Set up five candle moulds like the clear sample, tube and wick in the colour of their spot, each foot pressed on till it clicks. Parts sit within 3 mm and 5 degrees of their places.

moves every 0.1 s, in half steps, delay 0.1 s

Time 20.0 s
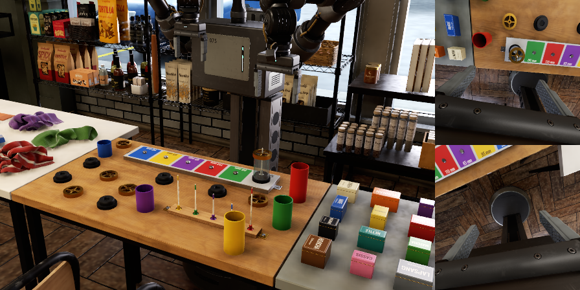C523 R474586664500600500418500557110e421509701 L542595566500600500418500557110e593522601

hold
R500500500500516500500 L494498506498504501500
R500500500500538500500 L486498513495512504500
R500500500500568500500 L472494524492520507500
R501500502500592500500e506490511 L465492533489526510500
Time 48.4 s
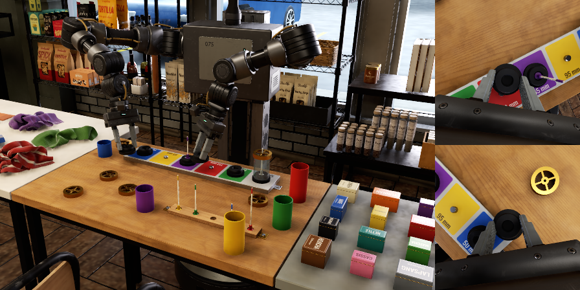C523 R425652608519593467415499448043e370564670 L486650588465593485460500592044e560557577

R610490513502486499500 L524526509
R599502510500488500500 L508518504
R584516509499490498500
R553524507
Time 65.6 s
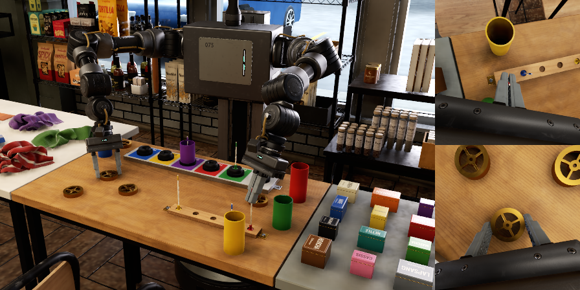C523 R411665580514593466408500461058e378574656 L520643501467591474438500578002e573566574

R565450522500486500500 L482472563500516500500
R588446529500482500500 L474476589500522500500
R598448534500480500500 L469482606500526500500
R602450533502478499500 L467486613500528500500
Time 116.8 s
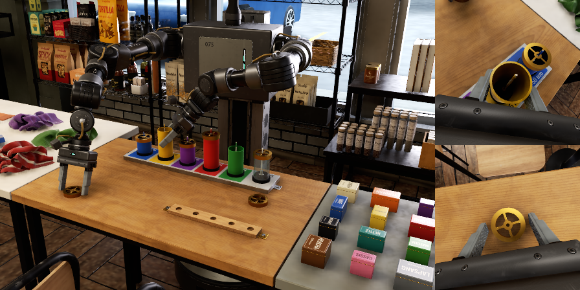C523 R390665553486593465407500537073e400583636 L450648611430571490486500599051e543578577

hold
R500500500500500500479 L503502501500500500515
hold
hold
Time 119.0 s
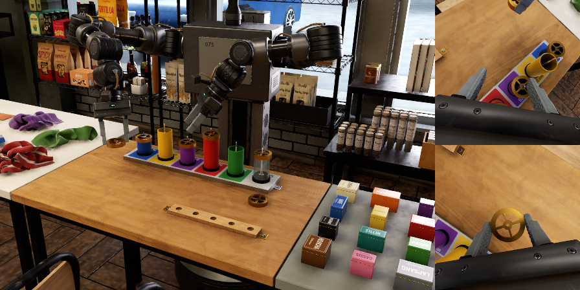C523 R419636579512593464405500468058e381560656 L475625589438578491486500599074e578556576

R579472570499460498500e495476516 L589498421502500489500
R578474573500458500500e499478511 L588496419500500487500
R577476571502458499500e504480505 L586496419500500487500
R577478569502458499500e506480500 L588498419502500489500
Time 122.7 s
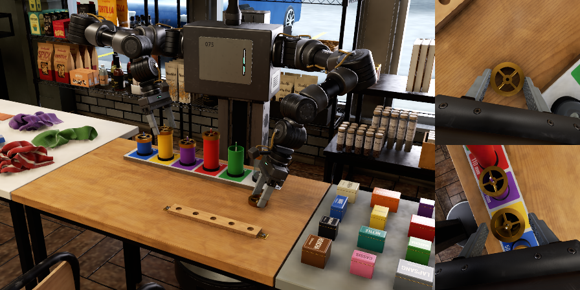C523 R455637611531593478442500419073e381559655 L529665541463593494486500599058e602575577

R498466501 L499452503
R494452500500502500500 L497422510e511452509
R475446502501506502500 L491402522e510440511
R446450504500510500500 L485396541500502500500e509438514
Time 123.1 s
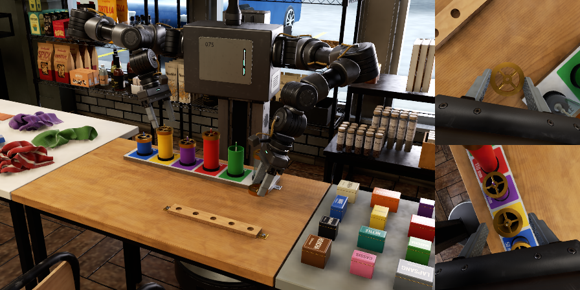C523 R455631611531592478441500419073e381555657 L529656541463593494485500599058e603570578

R420456502500514500500e463476566 L477404561e509444514
R404460503500518500500e460484573 L468420579502502499500
R399460503500518500500e462486574 L462438593
R399462503500518500500 L461458602
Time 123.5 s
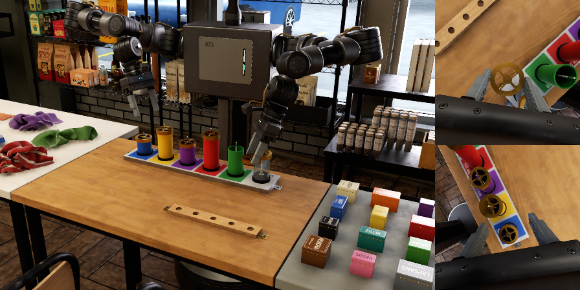C523 R438621612528593474433500426073e375550669 L523635555463593494486500599058e605559581

R397462502501518502500 L460470605500502500500
R399464501501518502500 L461480600
R401466500500518500500 L469490581
R408470502500516500500 L480504553
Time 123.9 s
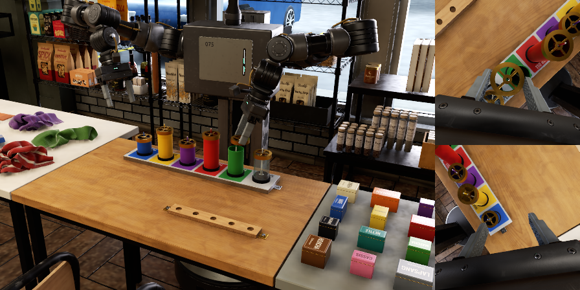C523 R417613612524593471424500435073e368549683 L515630576463593494487501599058e602553582

R427474502500514500500 L490510527
R451482500501508502500
R474490498501504502500e501490510 L501502502
R489496499
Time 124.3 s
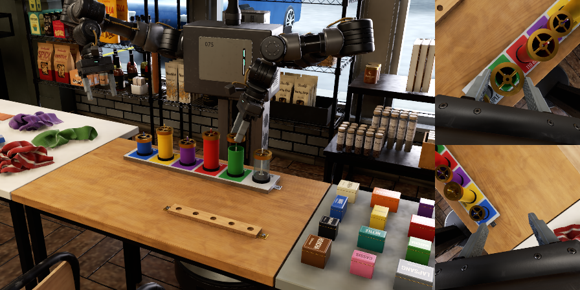C523 R403608612522593470419500441073e366549690 L514631581463593495487500599058e599553581

hold
hold
hold
L500514500
L500530500e498512494
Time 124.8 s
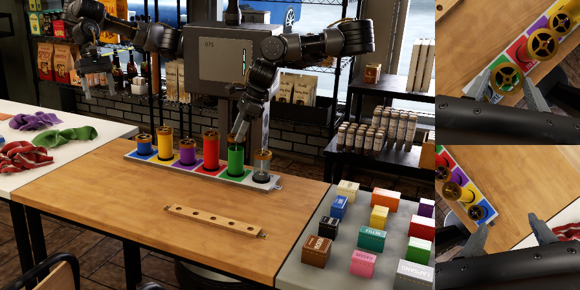C523 R402608612522593470419500442073e366548691 L514631581463593495487500599058e599553581

L500538500
L500536500
L500528500
L500520500
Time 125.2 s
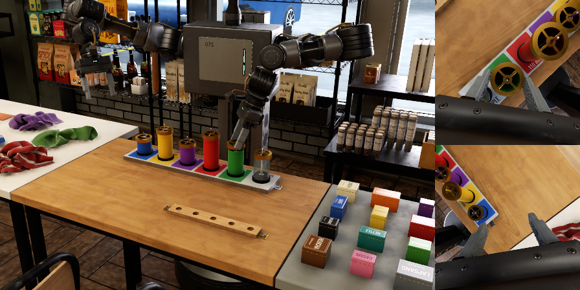C523 R402608612522593470419500442073e366548691 L513638581463593495487500599058e598556579

L500514500
L500510500
hold
L500504500
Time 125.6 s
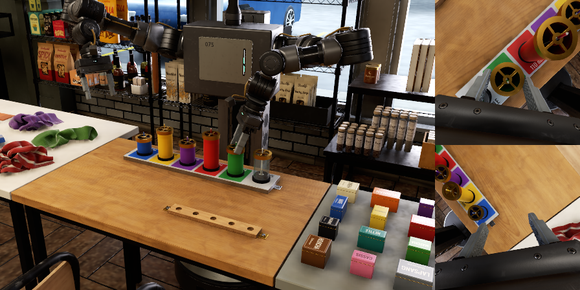C523 R403608612522593470419500442073e366548691 L513641581463593495487500599058e597559579

hold
hold
L500504500502500499515
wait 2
L500504500500500500500
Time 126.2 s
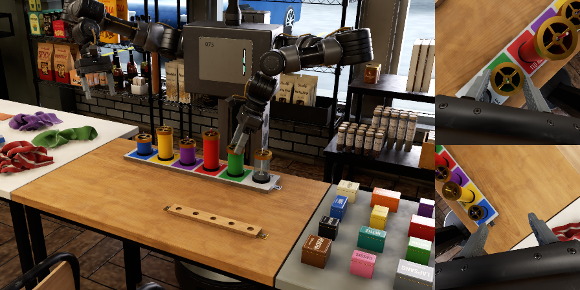C523 R403608612522593470419500442073e366548691 L513641581463593495487500599058e598559579

L500502500
L501500502
L501494502
L500482500
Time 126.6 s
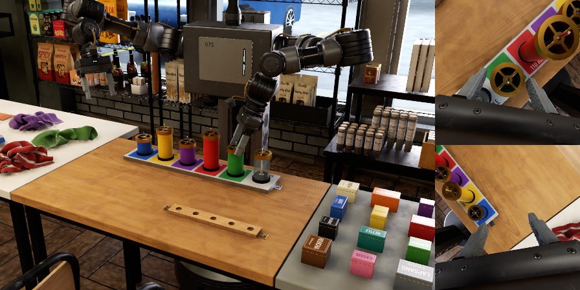C523 R402608612522593470419500442073e366548691 L513641581463593495487500599073e598559579

L501464497
L503448497
L511436488500498500500
L524430471500496500500e531458523
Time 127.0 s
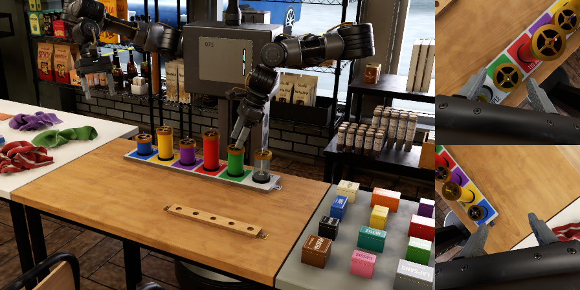C523 R402608612522593470419500442073e366548691 L514635580463593495487500599073e599555580

L537426453500496500500e541460528
L542426445500496500500
L544428443500494500500
L541434446500494500500
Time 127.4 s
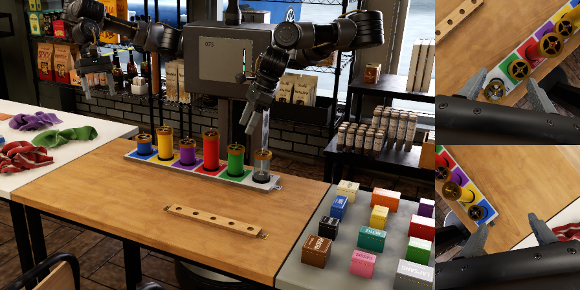C523 R402608612522593470419500442073e366548691 L520620572463593494484500599073e606548585

L534448457
L522466471500498500500
L511480483
hold
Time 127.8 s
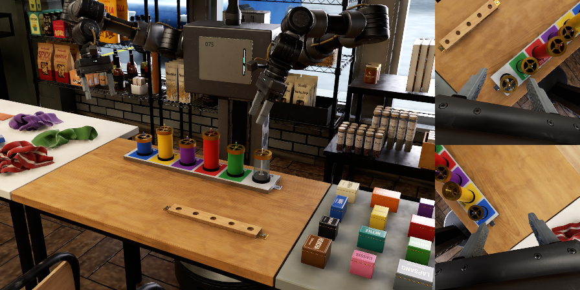C523 R402608612522593470419500442073e366548691 L527609563463593494482499598073e611545589

hold
hold
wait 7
L502500499
hold
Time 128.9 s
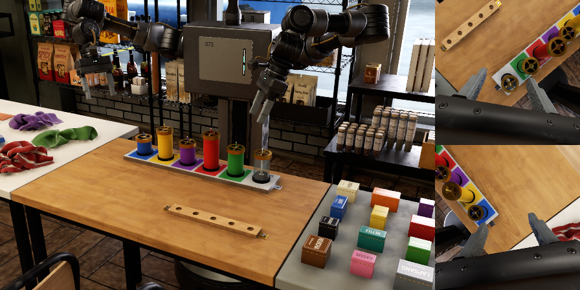C523 R402608612522593470419500442073e366548691 L527608563463593493481500598073e611544589

hold
hold
hold
hold
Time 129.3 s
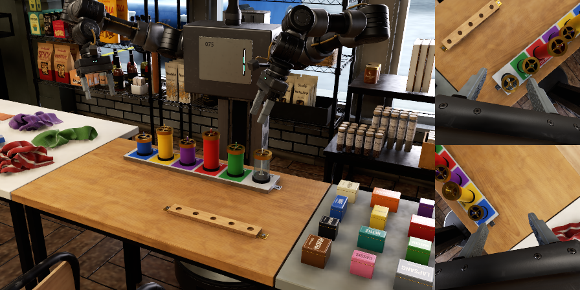C523 R402608612522593470419500442073e366548691 L528608562463593493481500598073e611544589

done
